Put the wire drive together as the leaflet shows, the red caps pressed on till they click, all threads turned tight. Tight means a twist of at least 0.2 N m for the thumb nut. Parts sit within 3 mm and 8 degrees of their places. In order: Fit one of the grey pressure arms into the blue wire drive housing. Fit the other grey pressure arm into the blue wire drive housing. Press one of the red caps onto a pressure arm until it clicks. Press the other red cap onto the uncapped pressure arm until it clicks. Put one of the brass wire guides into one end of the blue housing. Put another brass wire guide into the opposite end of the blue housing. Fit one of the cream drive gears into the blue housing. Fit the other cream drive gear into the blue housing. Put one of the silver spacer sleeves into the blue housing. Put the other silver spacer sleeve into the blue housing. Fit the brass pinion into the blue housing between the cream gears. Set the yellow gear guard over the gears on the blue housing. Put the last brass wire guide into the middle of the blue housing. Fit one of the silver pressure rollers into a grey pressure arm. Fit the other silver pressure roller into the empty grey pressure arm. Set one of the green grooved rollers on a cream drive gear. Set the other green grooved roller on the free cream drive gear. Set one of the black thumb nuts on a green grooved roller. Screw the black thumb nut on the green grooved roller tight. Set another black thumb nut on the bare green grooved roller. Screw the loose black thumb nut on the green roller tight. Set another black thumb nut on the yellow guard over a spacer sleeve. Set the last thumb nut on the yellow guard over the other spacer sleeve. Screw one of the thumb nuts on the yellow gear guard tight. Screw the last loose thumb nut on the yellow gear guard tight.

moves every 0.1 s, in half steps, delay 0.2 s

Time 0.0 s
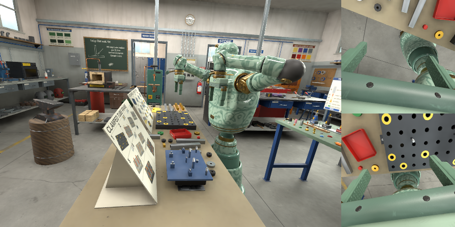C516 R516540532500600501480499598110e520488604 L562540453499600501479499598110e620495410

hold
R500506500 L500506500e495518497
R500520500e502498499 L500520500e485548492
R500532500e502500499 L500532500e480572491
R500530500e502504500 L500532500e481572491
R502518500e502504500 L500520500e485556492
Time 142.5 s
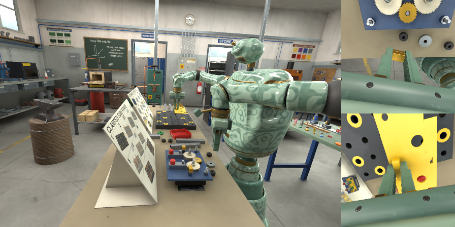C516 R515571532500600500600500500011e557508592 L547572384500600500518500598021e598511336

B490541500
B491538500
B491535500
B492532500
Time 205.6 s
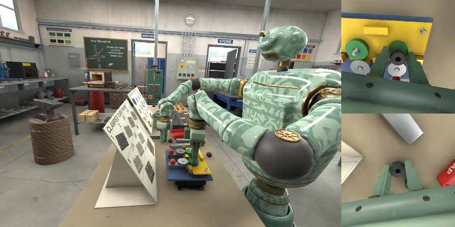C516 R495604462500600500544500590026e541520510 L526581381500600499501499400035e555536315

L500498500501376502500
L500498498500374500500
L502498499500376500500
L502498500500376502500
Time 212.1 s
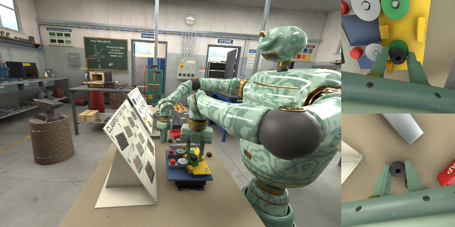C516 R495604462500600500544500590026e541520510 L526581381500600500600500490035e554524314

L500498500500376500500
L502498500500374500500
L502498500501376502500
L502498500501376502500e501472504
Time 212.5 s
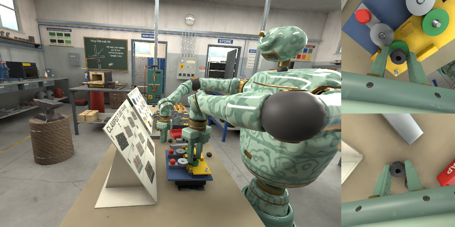C516 R495604462500600500544500590026e541520510 L526582381500600500570500571035e553516314

L500498500500376502500
L500500498500376500500
L500498500500374502500
L502498500501374502500
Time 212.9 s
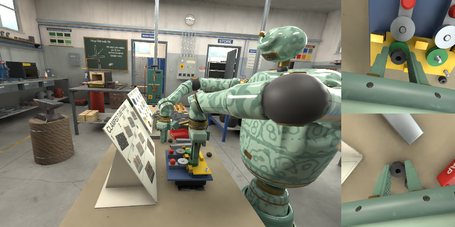C516 R495604462500600500544500590026e541520510 L527582381500600500489500599035e553509316

L502498500501386502500
L502498499500426502500
hold
L500498500500496500500
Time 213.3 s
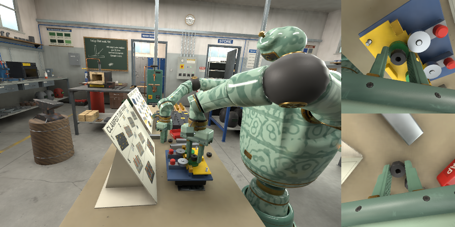C516 R495604462500600500544500590026e541520510 L526582381500600500416500554035e554501318

L500498500
L500500500500508500465
L502500500500550500500
L502500500500596498500
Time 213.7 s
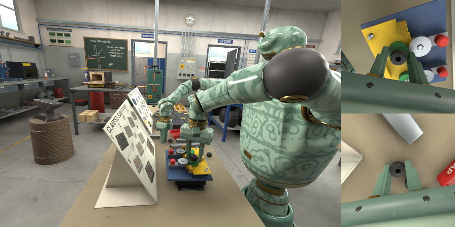C516 R495604462500600500544500590026e541520510 L526581381500600500410500543035e554500319

L502500500500622498500
L502500499500624498500
L504500499499624498500
L504500499499626498500
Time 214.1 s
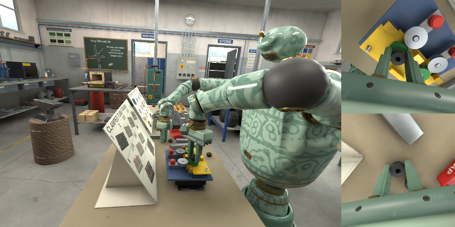C516 R495604462500600500544500590026e541520510 L526582381500600500438500578025e553505317

L504500499499624498500
L504500499497624497500e499542494
L505500497497624497500
L503500497497626497500
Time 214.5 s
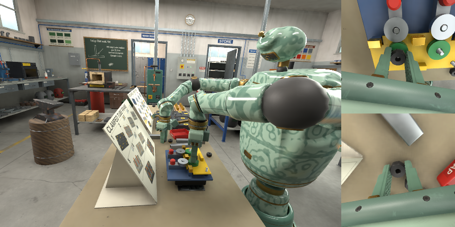C516 R495604462500600500544500590026e541520510 L526582381499600501533499594025e554512314

L503500497497626497500
L503500497497624497500
L503500497499624498500
L503500497499626498500
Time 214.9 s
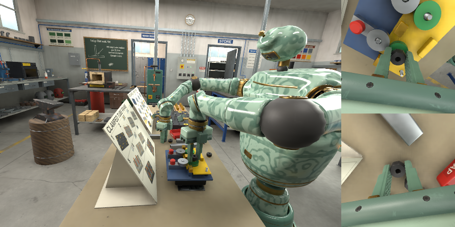C516 R495604462500600500544500590026e541520510 L526582381499600501594500534025e554520314

L501500496499626498500
L501500496499626498500e501540504
L500500498499624498500
L500500498499626498500
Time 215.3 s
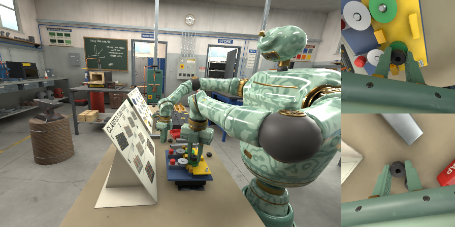C516 R495604462500600500544500590026e541520510 L526582381499600501585501447025e554527313

L500500498499626498500
L500500498499626498500
L500500500499624498500e503538511
L500500500498624500500
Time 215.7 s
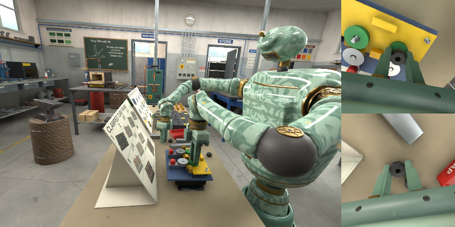C516 R495604462500600500544500590026e541520510 L527582381500600501512501401025e555535314

L500500500498624500500
L500500502498624500500
L500500502498626500500e504540517
L501500502498608500510
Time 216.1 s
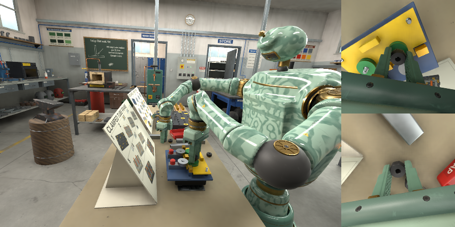C516 R495604462500600500544500590026e541520510 L527582381500600501430501428025e556542316

L501500502498524500500
L501502502500436500500
L500500500500386502500e495468488
L500498498500376502500
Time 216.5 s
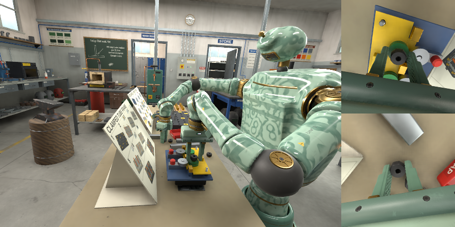C516 R495604462500600500544500590026e541520510 L527582381500600500401500483035e556548318

L502498500501374502500
L502498500501376502500
L500498498500376502500e496466491
L500498498500374502500
